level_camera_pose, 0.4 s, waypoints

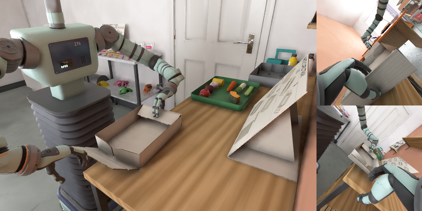R -249 384 392, 17 97 18, 68 -24 70, 48, tips 13 9 105, 17 69 105, 4 70 105. L -17 415 734, -19 89 -42, 37 46 80, 48, tips 13 -9 105, 18 -69 105, 3 -70 105. Base. Camera 1315, -2 45 89, 100 4 0
R438596348517597518568476570048t500500500i500500500m500500500 L496604434481589458537546580048t500500500i500500500m500500500 B500500500

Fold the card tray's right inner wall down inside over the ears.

R442597354516597517568476570048i500499500 L496604434481589458537546581047m500502500 B500501500
